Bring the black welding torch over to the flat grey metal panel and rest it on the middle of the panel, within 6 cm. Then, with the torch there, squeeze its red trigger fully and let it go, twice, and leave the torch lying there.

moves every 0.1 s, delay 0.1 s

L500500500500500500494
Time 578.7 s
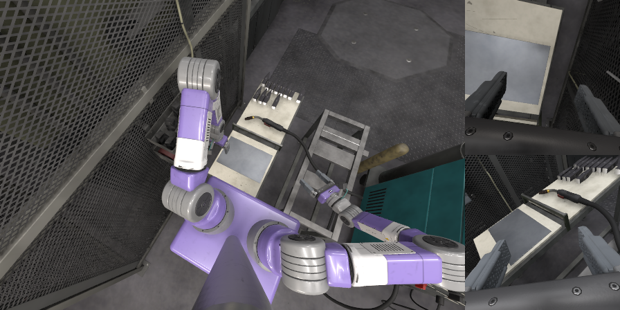C569 R592717304453536580588514546094e624627228 L480725346500600500412500547094e478592336

L508499503499498499500
L520498509498494497487
L530498513497490495500
L536497515497488494495
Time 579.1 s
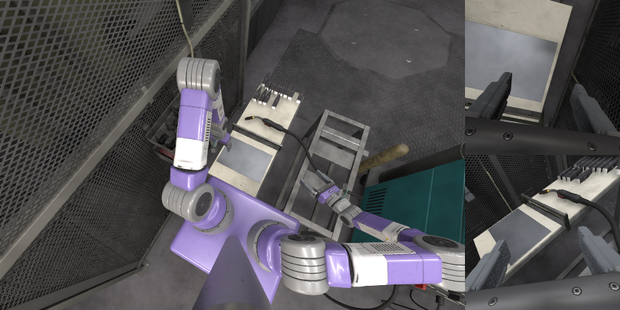C569 R592717304453536580588514546094e624627228 L486724348503600498409504541081e478592336

L534497515497489495500
L529498513497491495500
L519499508498494497500
hold
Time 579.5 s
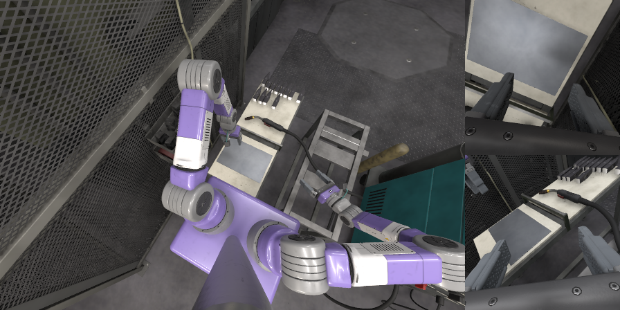C569 R592717304453536580588514546094e624627228 L500723354511599495404512526076e478594337

L501499500500500499500
hold
hold
L500501501
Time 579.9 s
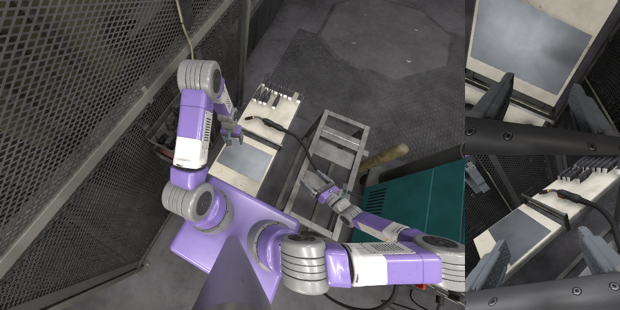C569 R592717304453536580588514546094e624627228 L501723354512599494404513526076e478594337

L501502504500497500500
L503503508499492501500
L505504513498488501500
L509506519498484500500e512510503
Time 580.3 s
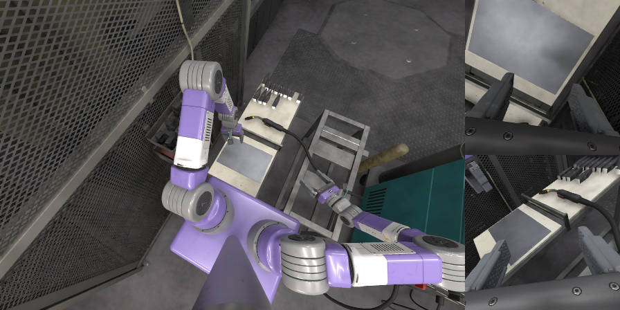C569 R592717304453536580588514546094e624627228 L502724357512599494402513518076e479595338

L513507523498480499500e515513504
L519506527498477498500e516515504
L524506530497475496500e517518504
L531505532497474493500e518520503
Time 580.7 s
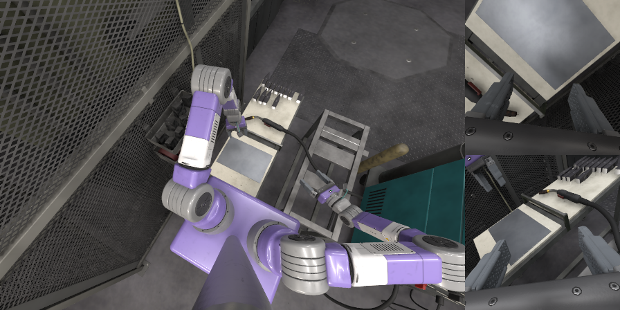C569 R592717304453536580588514546094e624627228 L508727368516599495402515485076e485601340

L538501534497474491500e519520502
L544498535498475489500e519520501
L549495535498477486500e517521501
L551492533498480484500e518521499
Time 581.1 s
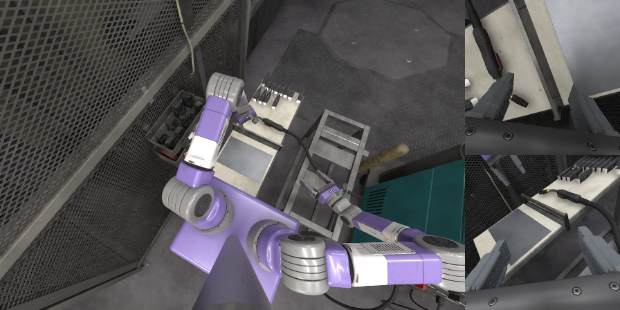C569 R592716304453536580588514546094e624627228 L526727383531595499418527449076e493610340

L551487529498483484500e516518498
L549485525498486484500e514518498
L545484520499489485500e512515498
L539485515499491486500e509512498
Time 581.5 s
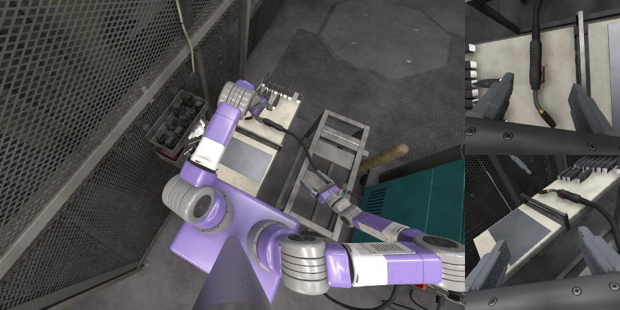C569 R592717304453536580588514546094e624627228 L548721395553585506441541430076e501619340

L531486511499494489500e507509498
L521490507500496492500e505507500
L511495504500498496500
hold
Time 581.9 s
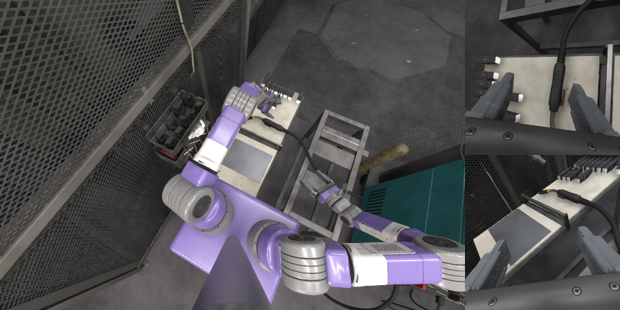C569 R592717304453536580588514546094e624627228 L560716399564577509454547425076e505623339

hold
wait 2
R500501500 L500501500
R500505500e500505500 L500504500e500504500
R500511500e500511500 L500511500e500511500
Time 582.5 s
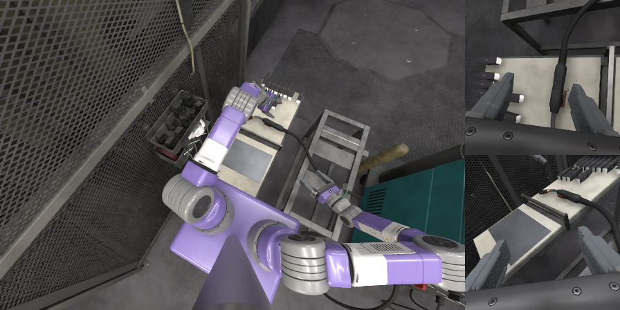C569 R592717304453536580588514546094e624627228 L561716399564576509454547425076e505624339

R500517500e500517500 L500518500e500517500
R500522500e500522501 L500523500e499522501
R500524500e500524501 L500524500e499523501
R500521500e500521500 L500522500e500521500
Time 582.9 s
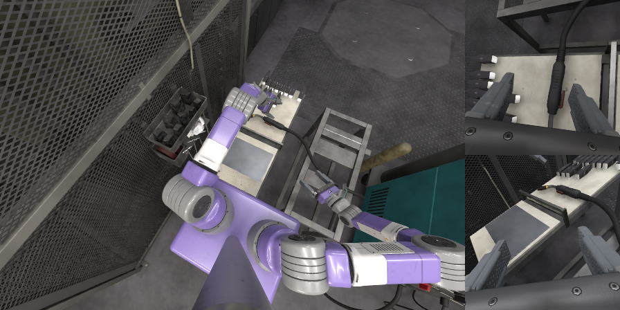C569 R592718304453536580588514546094e624628228 L561717399564576509454548425076e505625339

R500517500e500517500 L501517500e500517499
R500519500e500519500 L500519500e500519500
R500518500e500518500 L500517500e500518500
R500519500e500519500 L500519500e500519500
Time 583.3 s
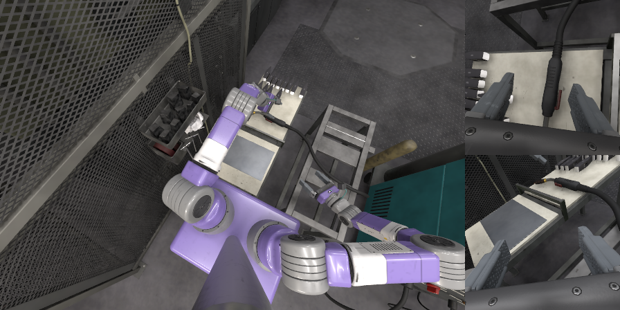C569 R592719304453536580588514546094e624629228 L561718399564576509454547425076e505625339

R500520500e500520500 L500520500e500520500
R500518500e500518500 L500518500e500518500
R500518500e500518500 L500518500e500518500
R500519500e500519500 L500519500e500519500
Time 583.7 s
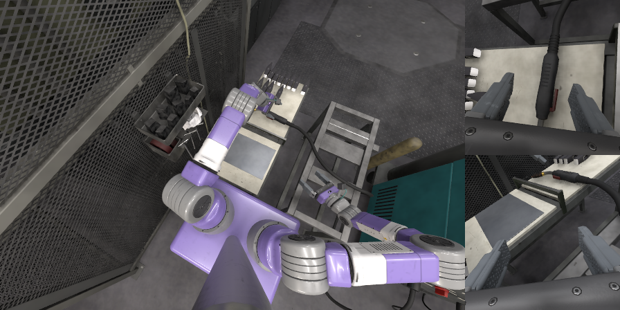C569 R592719304453536580588514546094e624629228 L561718399564576509454547425076e504625339

R500518500e500518500 L500518500e500518500
R500517500e500518499 L500517500e500518500
R500515500e500516499 L500515500e501516499
R500510500e500510499 L500510500e501511499
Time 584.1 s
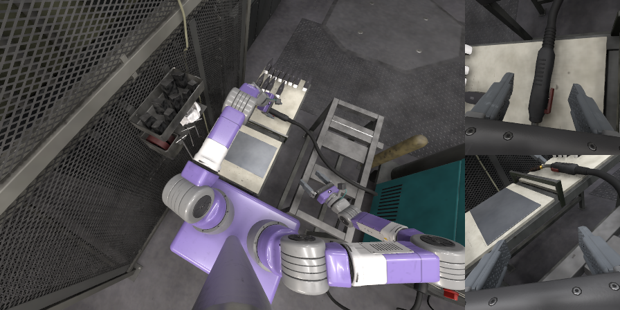C569 R592718304453536580588514546094e624628228 L561717399564576509454548425076e504625339

hold
hold
L500500500
hold
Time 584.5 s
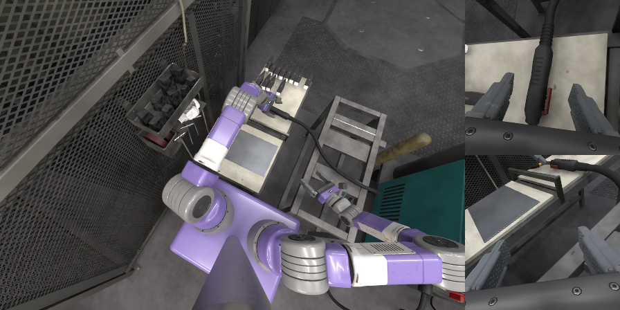C569 R592716304453536580588514546094e624627228 L561716399564576509454548425076e505623339

hold
L506507501500500500489
L513513502500500500482
L515516503499501500500
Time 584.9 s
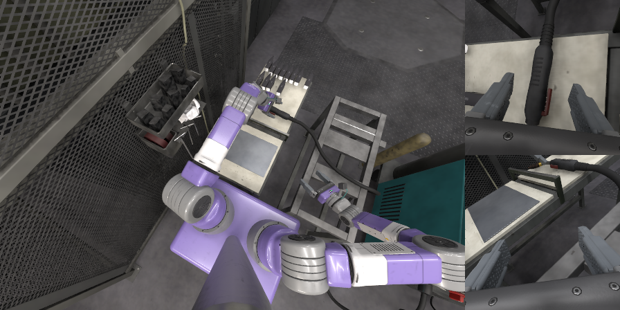C569 R592717304453536580588514546094e624627228 L562717399564576509454548425076e505625339

L514515503
L513516502
L513515502
L511514502
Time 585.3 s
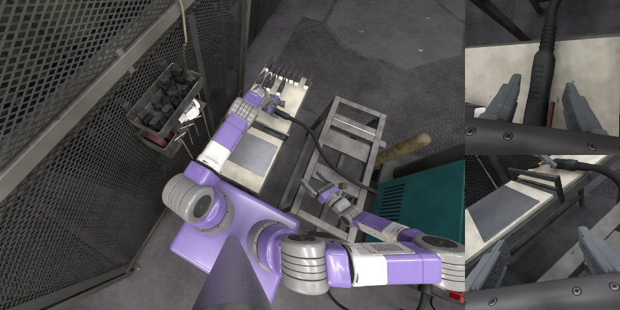C569 R592717304453536580588514546094e624627228 L568724400564576508453547425058e507637338

L509512500500499500493
L502509493495498503500
L493507486489498506500
L488506481486497508500
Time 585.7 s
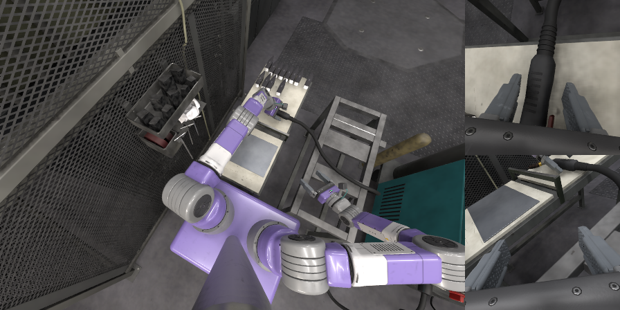C569 R592717304453536580588514546094e624627228 L571729399562578506454543423058e508646336

L487507480486497508500
L494503490492498504500
L499503498
L501503501
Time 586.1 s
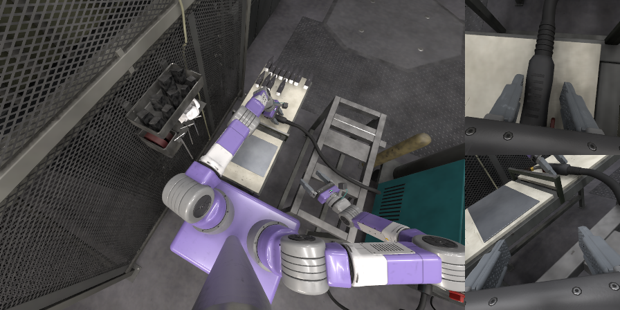C569 R592717304453536580588514546094e624627228 L567731393555584495454525415051e509646336

hold
hold
L501502501500501500460
L501502501501501500460
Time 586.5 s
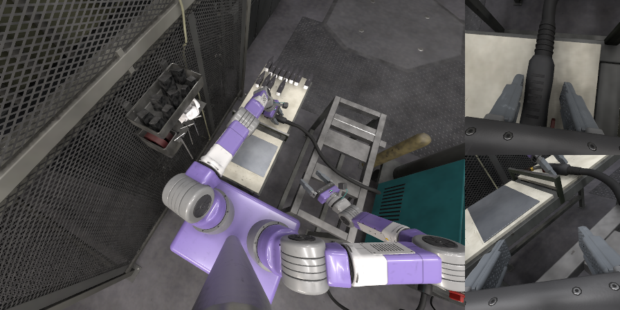C569 R592717304453536580588514546094e624627228 L568731393554584494453524415051e508647336

L501502501501500500460
L501502500501500500460
L500502500501500500490
L500503500501500500490
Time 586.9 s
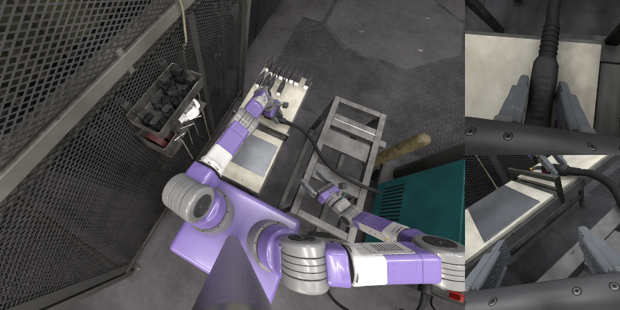C569 R592717304453536580588514546094e624627228 L568731393554584494453524415039e508648336

L500503500500501500490
hold
hold
hold
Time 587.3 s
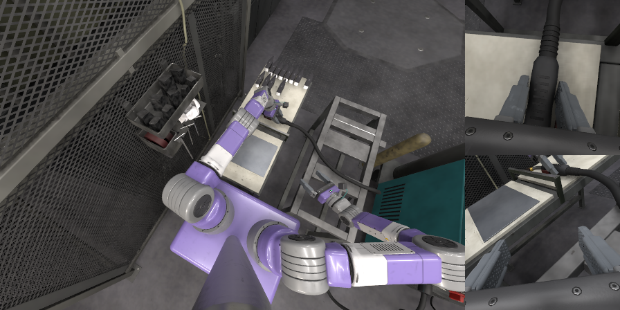C569 R592717304453536580588514546094e624627228 L568731393554584494453523415038e508648336

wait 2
L500494500
L500485500
L500475500502501499490
L500468499501500499490
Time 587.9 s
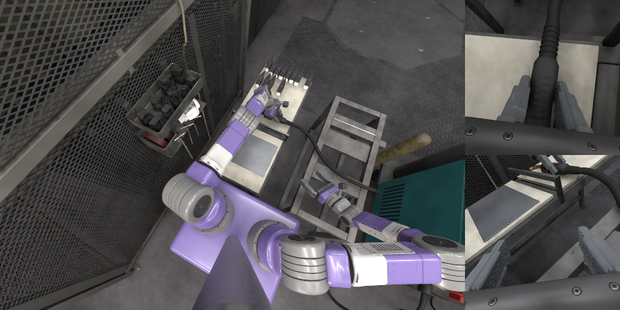C569 R592717304453536580588514546094e624627227 L567728393554584493453523415035e509644336

L498461498501500500490e508458496
L497460497e507459493
L497462497
L497470498
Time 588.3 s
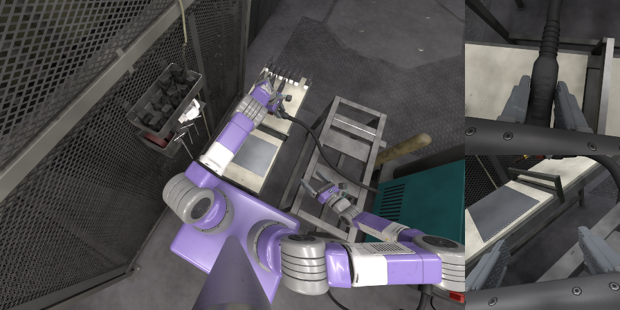C569 R591717304453536580588514546094e624627227 L567713392553584495453525415035e512626334

L498482499
L500493500
L499498502
hold
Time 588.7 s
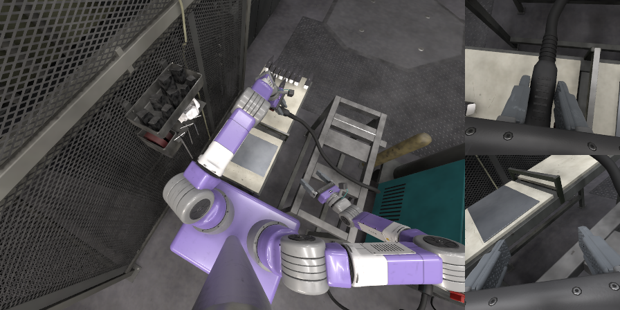C569 R592716304453536580588514546094e624627227 L566705391554584494453524415035e512619333

hold
hold
L490492490499497500500
L479487477497493501500
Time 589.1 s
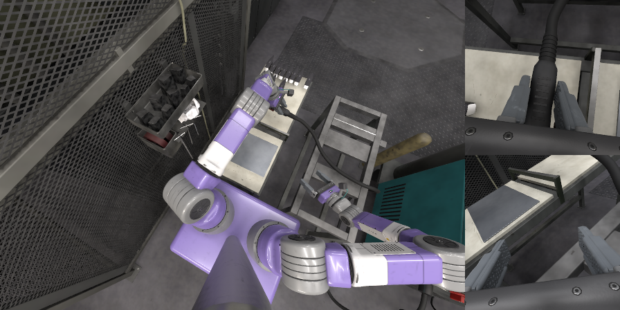C569 R591716304453536580588514546094e624627227 L566705390554584494454524415035e512619333

L472485466496490501500
L468489460494489501500e492452483
L465494456494489501500
L464497456494489502500
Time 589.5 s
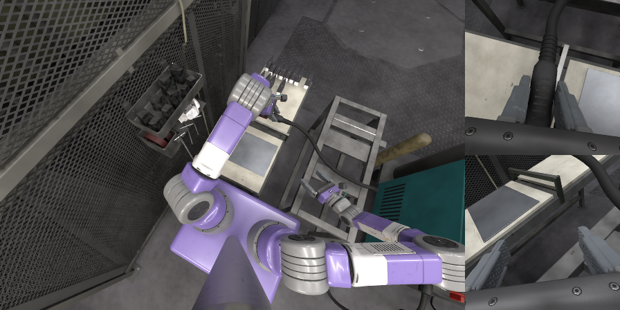C569 R592717304453536580588514546094e624627227 L553701376554584497468518407035e510600327

L465500456493488502500
L466504458493488501500e483479494
L469518463493487501500e488495503
L474533471494487502500e495512512
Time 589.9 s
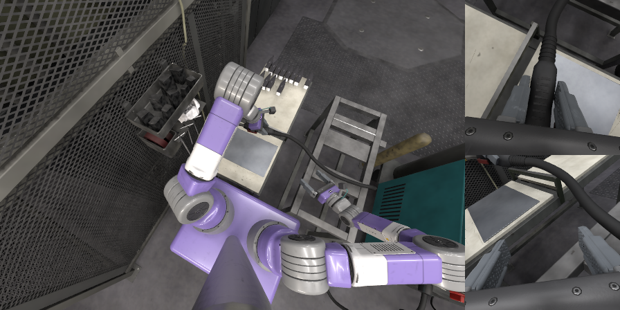C569 R592717304453536580588514546094e624627228 L539703358552585500485509401035e502587323

L480542480494488502500e504525516
L486544487495490502500
L491536493497493502500
L494526498
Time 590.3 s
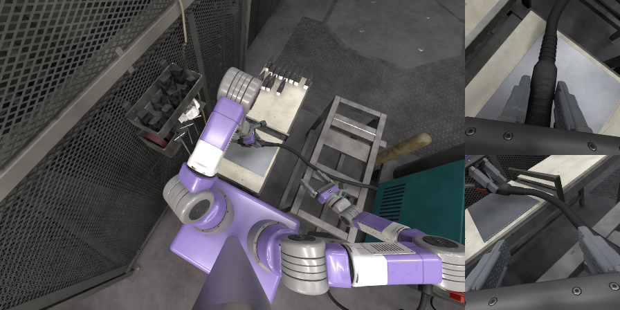C569 R591717304453536580588514546094e624627227 L533721349551586500500500400035e503596329

L496518500
L497515500501499501540
L498509499500499501540
L498503499500499501540
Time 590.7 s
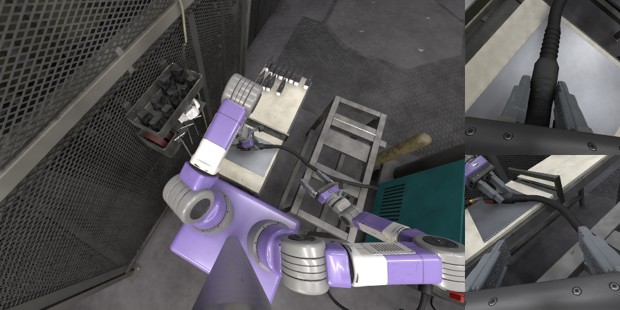C569 R592717304453536580588514546094e624627227 L532729349551586501501501400035e505604333

L499501499500499501540
L499501499500499501540
L500500499500500501535
hold
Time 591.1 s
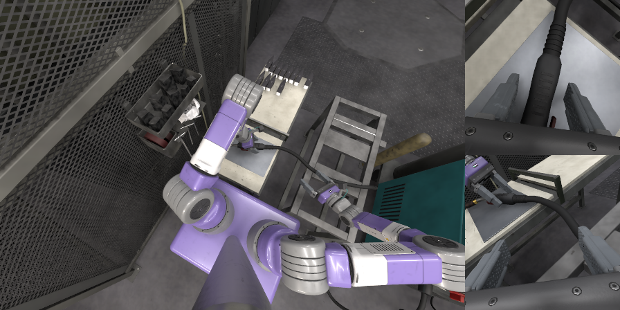C569 R592717304453536580588514546094e624627228 L532729349550586502502501400070e506605333

L500500500
hold
hold
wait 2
L491503500499503500487
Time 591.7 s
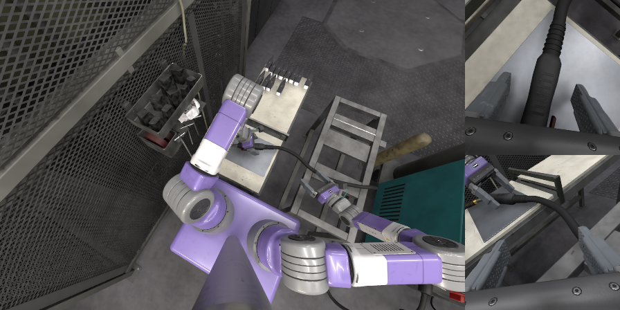C569 R592717304453536580588514546094e624627228 L532729349550587502502501400084e506605332

L483505500499505500478
L482505500500506499500
L486504499500505499500
L491503500500503500500
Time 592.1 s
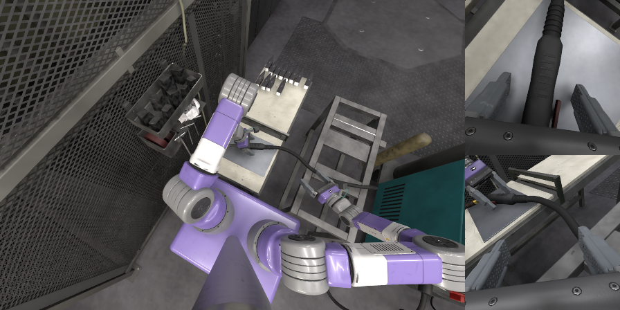C569 R592717304453536580588514546094e624627228 L525731349550586497495500400078e503607335

hold
hold
L500500500500500500460
L500500500500500500460
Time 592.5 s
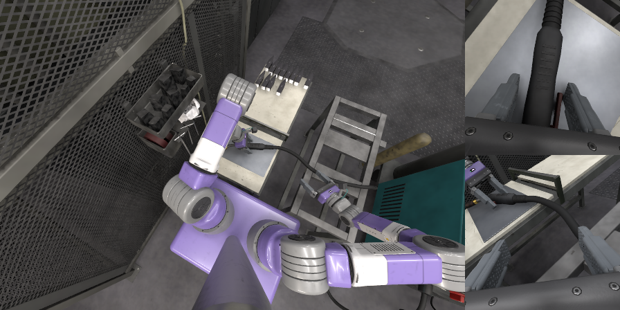C569 R592717304453536580588514546094e624627228 L524731349550586497493500400055e502607336

L500500500500500500460
L500500500500500500490
L500500500500500500490
L500500500500500500490
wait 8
L500500500500500500517
hold
hold
hold
